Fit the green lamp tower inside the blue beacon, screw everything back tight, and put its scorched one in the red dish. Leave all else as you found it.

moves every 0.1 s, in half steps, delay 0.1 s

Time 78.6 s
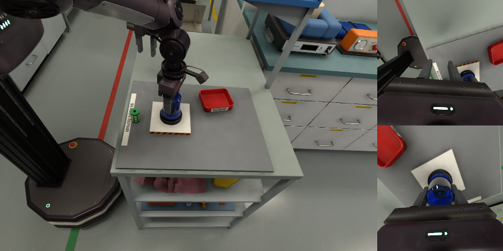C552 R501629371500600500479500402057e457524319 L475612415500600500594500467040e437512472

R500498496500392500500e500500506
R500498498498392500500e502506506
R500498498498390500500e502508504
R500498498498390500500e501502508
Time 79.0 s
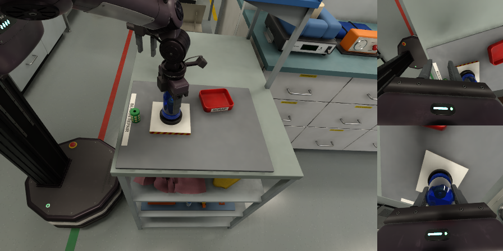C552 R501629371500600500558500419057e457524318 L475612415500600500594500467040e438512472

R500498498498392500500e501500508
R500498498498392500500e502504506
R500498498500392500500
R498498498500392500500e499498510
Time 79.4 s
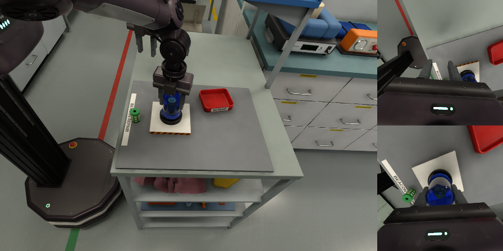C552 R501629370500600501599500488057e457524318 L475612415500600500594500467040e438512472

R498498498500390500500e502506504
R498498498500390500500
R498498498500396498500
R498498498500412498500
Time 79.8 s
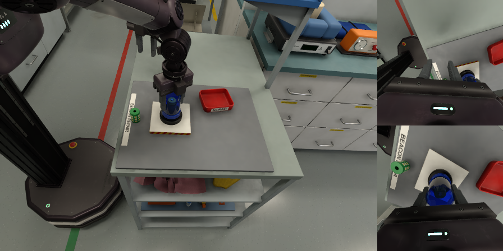C552 R501629371500600501576500565057e456523319 L475612415500600500594500467040e438512472

R498498498500434500510
R498498498500462498500
hold
hold
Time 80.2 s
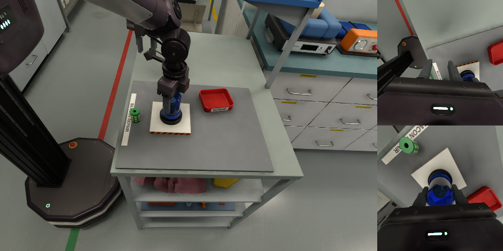C552 R501629370500600500543500590066e455519322 L475612415500600500594500467040e438512472

R498498498500504500500
R498500498500518500500
R496500500500538500500
R498498498500570500500
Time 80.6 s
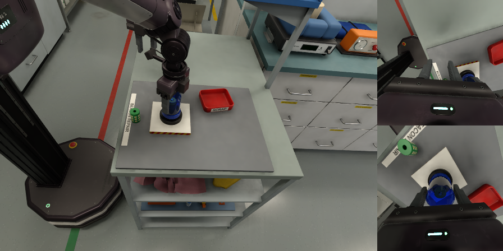C552 R501629371500600500551500586067e455519322 L475612415500600500594500467040e438512472

R498498498500596500500
R498500498500606500500
R498500498500608500500
R498498498500608500500
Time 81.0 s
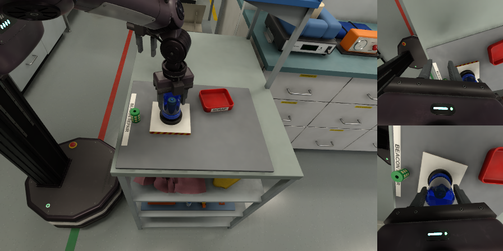C552 R501629371500600500595500530067e457524318 L475612415500600500594500467040e438512472

R498498498500604498500
R498498498500580498500
R498498498500550500500
R498500498500526500500
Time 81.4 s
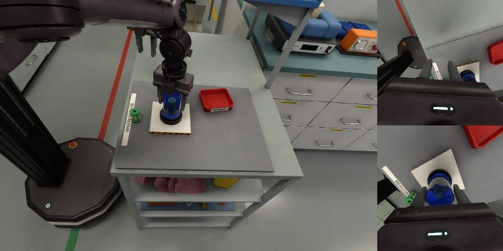C552 R501629370500600500593500464067e459530315 L475612415500600500594500467040e437512472

hold
hold
R496498500500498500484
hold
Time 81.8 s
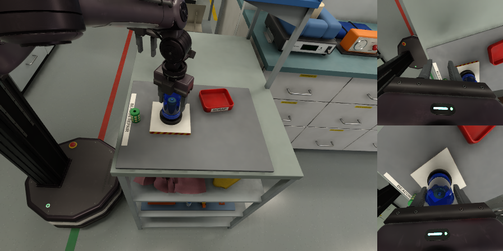C552 R501629370500600500590500457067e459531315 L475612415500600500594500467040e437512472

hold
hold
hold
hold
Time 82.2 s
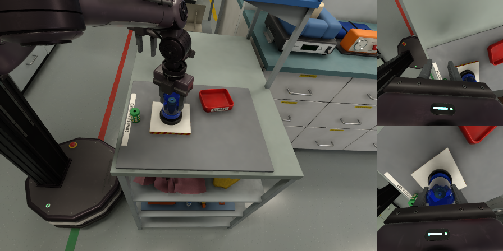C552 R501629371500600500590500457057e459531315 L475612415500600500594500467040e438512472

R498498498500498500500
R498498498500482500493
R498496498500462500500
R498496498500432500500
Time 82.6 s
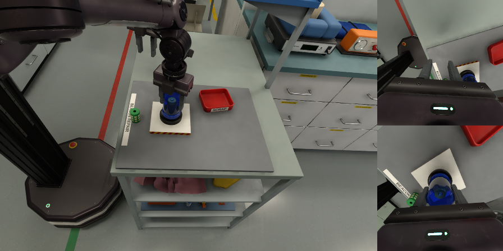C552 R501629371500600500594500467057e459531315 L475612415500600500594500467040e438512472

R498494498500404500504
R498494498500394500500
R498492498500392500500
R498492498500392500500
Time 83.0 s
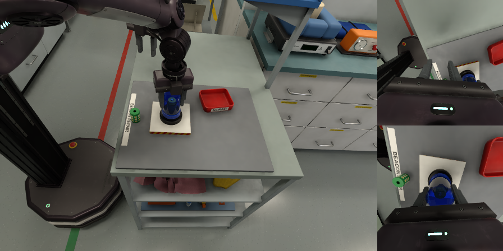C552 R501629371500600500593500537057e457526317 L475612415500600500594500467040e438512472

R498492498500396500500
R498492498500420500500
R498498498500448500500
R498500498500474500500
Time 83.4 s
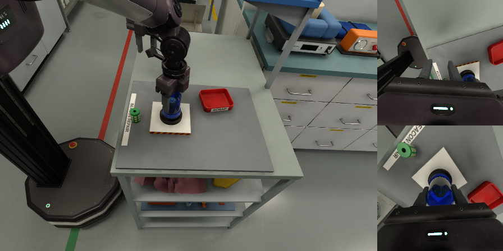C552 R501628371500600500549500587057e455520321 L475612415500600500594500467040e437512472

hold
hold
hold
R496478498
R498454498
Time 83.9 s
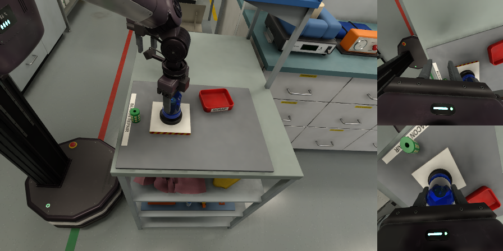C552 R501628371500600500543500590057e455519322 L475612415500600500594500467040e438512472

R498438498
R496432496
R493426490500504500500
R487428481500510500500
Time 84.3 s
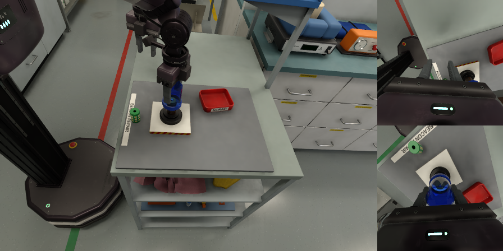C552 R501616370500600500543500590057e451512320 L475612415500600500594500467040e438512472

R469462456500524502500
R456502431500538502500 L500498494
R451530421500542500500 L511500477
R453546423500540500500 L521502457
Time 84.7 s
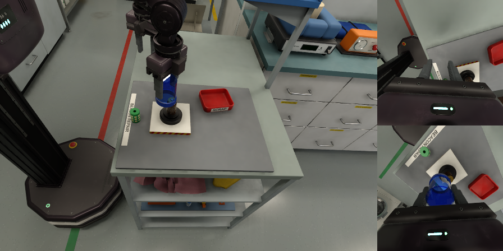C552 R495608362500600500558500581057e447507309 L475612415500600500594500467040e438512472

R453554425500540500500 L536504436500502500500
R453552429500538500500e497554418 L545504419
R453552429500538500500e494568412 L549504413
R455552429500538500500e489570419 L550504411
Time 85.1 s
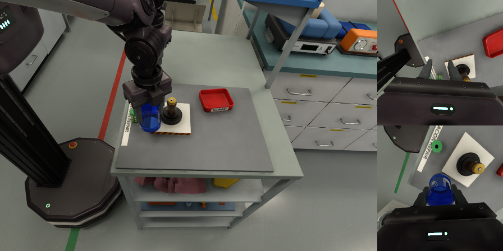C552 R485619345500600500580499560057e445514291 L483613402500600500594500466040e445513459

R460550438500532500500e486556439 L548504411
R467548452500526500500e487550455 L547506415
R480540475498516500500e496546470 L545510423
R492530493498506500500 L538514435
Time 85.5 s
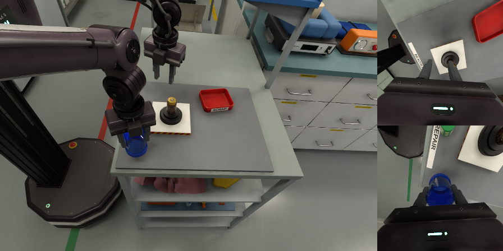C552 R476631331500600501593499538057e441527275 L494614381499600501594501466040e453516438

R496516502 L524520460
R498504504 L511522485
L502514498
hold
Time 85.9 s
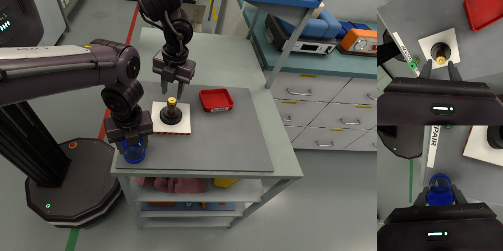C552 R476636330500600500594500535057e442531274 L500619371499600501594501466040e455522426

hold
hold
hold
hold
